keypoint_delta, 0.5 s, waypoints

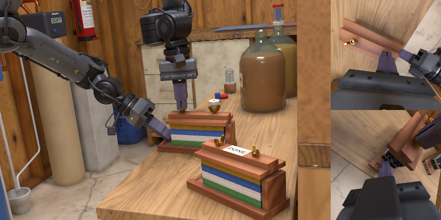R -30 353 1000, 74 66 -15, 32 -53 -78, 0. L 19 264 977, 0 100 0, -99 0 15, 3. Base. Camera 1111, -3 27 96, 99 10 0

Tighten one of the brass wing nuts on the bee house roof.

R501504500496504503500500496 L501500502515500514484500486
